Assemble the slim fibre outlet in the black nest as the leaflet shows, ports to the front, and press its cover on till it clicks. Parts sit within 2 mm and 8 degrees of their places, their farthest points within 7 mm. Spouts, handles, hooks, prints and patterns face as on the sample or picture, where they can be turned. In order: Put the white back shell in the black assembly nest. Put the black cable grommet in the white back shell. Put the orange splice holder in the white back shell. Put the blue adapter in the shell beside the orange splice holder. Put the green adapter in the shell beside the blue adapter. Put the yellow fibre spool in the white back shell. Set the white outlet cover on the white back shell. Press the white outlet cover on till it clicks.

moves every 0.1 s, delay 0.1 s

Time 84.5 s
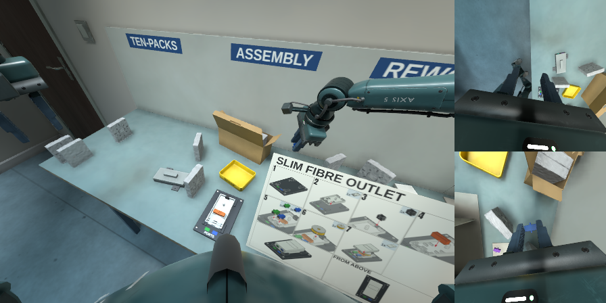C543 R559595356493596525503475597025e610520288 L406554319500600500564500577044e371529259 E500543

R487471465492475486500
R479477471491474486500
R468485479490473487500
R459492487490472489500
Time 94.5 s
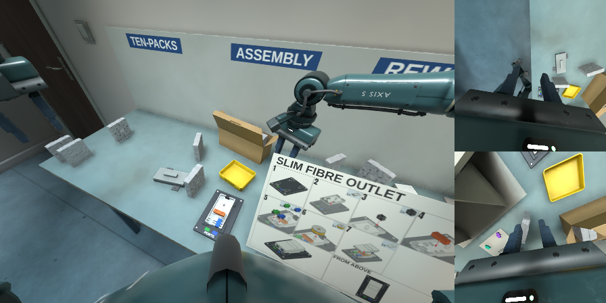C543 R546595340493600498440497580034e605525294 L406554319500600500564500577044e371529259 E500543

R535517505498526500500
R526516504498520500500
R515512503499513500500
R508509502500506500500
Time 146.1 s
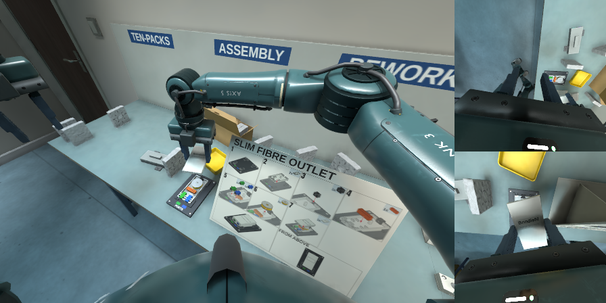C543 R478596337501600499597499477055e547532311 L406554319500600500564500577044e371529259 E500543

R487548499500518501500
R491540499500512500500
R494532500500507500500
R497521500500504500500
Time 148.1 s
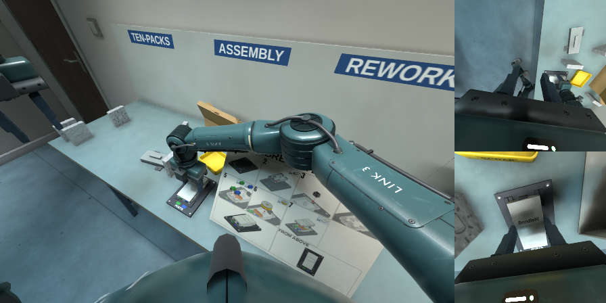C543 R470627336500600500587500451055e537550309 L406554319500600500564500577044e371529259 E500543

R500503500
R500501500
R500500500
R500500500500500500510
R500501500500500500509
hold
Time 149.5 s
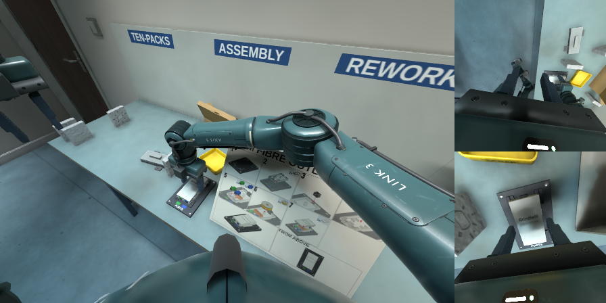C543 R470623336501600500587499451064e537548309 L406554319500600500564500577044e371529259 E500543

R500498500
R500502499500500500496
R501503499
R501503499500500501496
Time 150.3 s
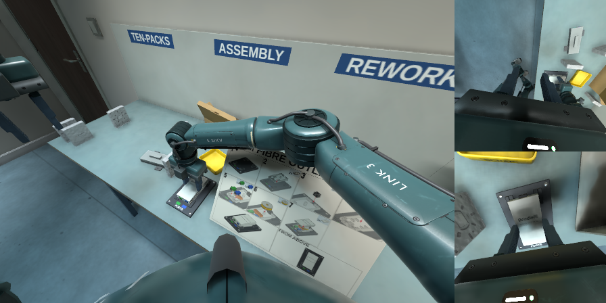C543 R471625336500600500587500451048e538548309 L406554319500600500564500577044e371529259 E500543

R500511500
R500515500500500500496
R500517500
R499519501500500500496
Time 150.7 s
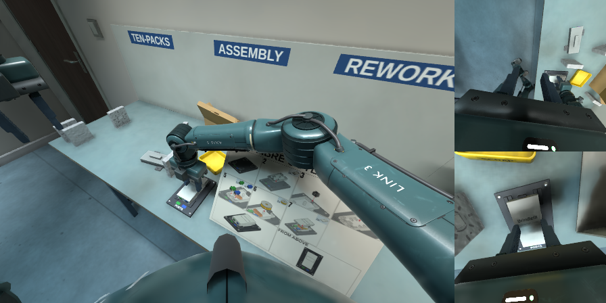C543 R470626337500600500587500451042e537550309 L406554319500600501564500577044e371529260 E500543

hold
hold
R500519500500500500496
hold
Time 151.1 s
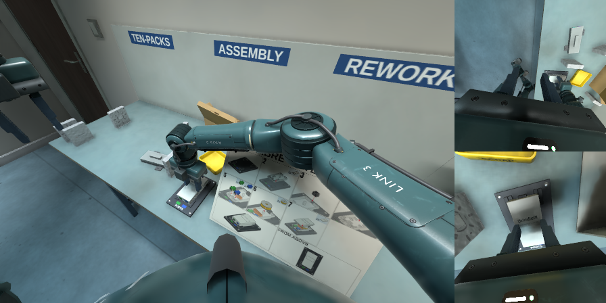C543 R470626337500600500587500451040e537550309 L406554319500600501564500577044e371529260 E500543

R500519500499500500496
R500520500
R500521500500500500496
R500523500
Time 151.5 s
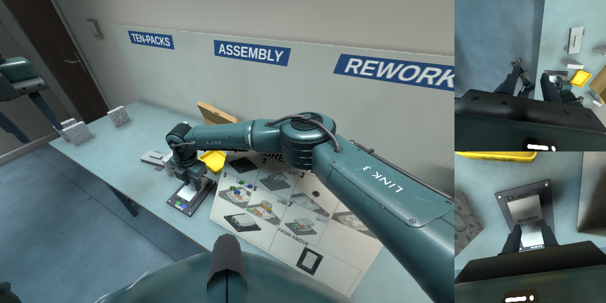C543 R470626337500600500587500451037e536550309 L406554319500600501564500577044e371529260 E500543

hold
hold
R500517500
R500511500
R500500500
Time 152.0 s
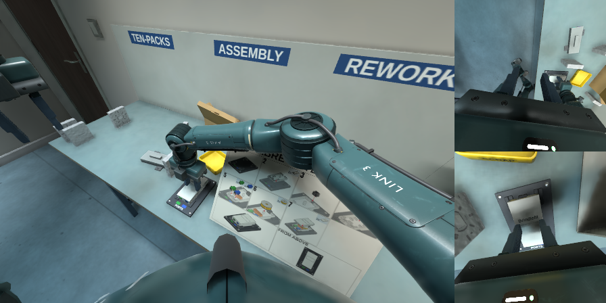C543 R470626337500600500587500451036e537550309 L406554319500600500564500577044e371529260 E500543

R500489499
R500478500
R500472500
R501477500
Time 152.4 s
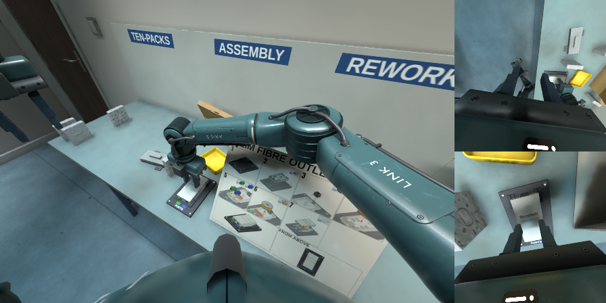C543 R470620336500600500587500451034e538546309 L406554319500600500564500577044e371529259 E500543

R500484499
R500492500
hold
hold
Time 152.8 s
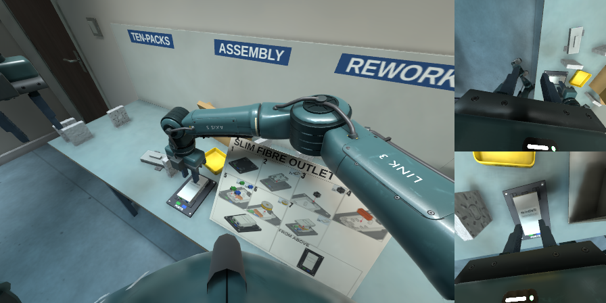C543 R471614336500600500587500450034e539542310 L406554319500600500564500577044e371529259 E500543

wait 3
R500501500
hold
R499501500
hold
R500501500
R501500500500500500536
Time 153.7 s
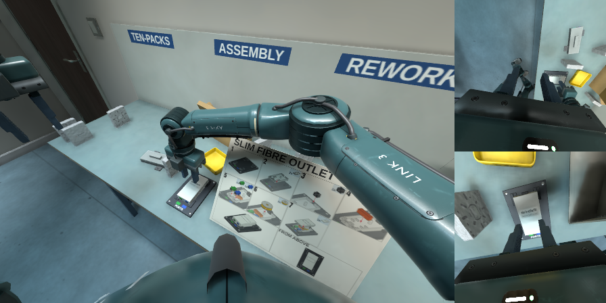C543 R470614336500600500587500451034e539542309 L406554319500600500564500577044e371529259 E500543

R501496500
R500489500
R499480500
R499471500
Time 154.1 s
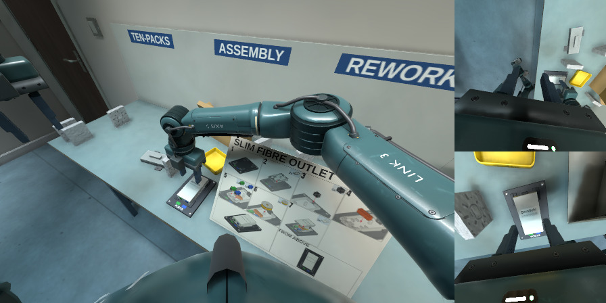C543 R471612336500600500587500451057e540541310 L406554319500600500564500577044e371529259 E500543

R500464500
R501460500
R501462500
R500467500
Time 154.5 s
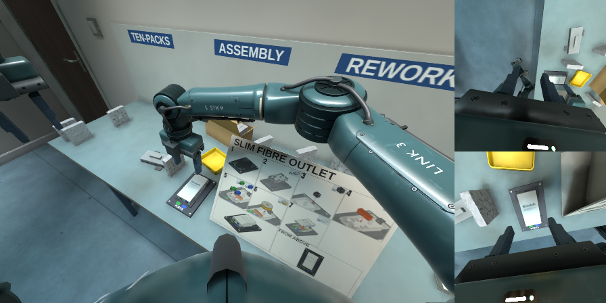C543 R470598336500600500587500450070e541534309 L406554319500600500564500577044e371529259 E500543

R499476499
R499485499
R500494500
hold
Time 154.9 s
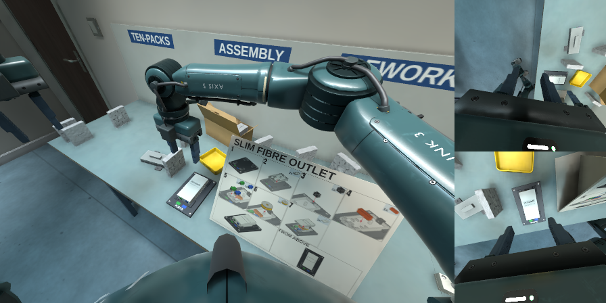C543 R470587336500600500587500451070e541528309 L406554319500600500564500577044e371529259 E500543

R500500500
hold
hold
hold
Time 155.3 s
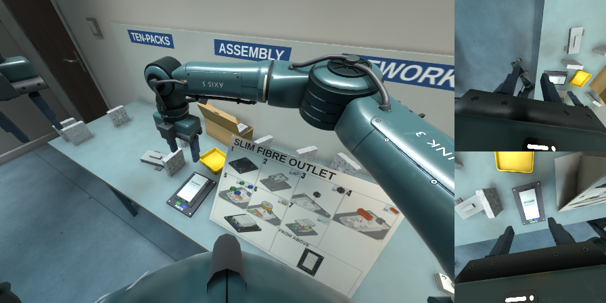C543 R470587336500600500587500450070e541528309 L406554319500600500564500577044e371529259 E500543

hold
hold
hold
hold
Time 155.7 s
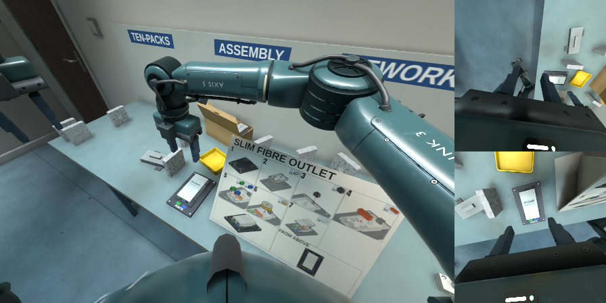C543 R470587336500600500587500450070e541528309 L406554319500600500564500577044e371529259 E500543

done
